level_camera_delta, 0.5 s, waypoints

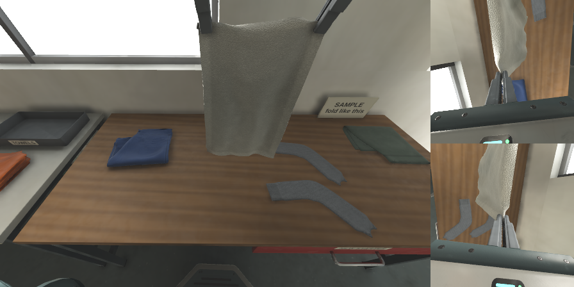R 218 66 402, -6 91 41, 6 -41 91, 4. L -20 67 409, 10 91 40, 1 40 -92, 4. Base. Head 2 46. Camera 1439, 0 72 69, 100 0 0

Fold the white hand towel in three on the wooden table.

R503500500500500500496 L503500500500500500496 B500508500 E501500
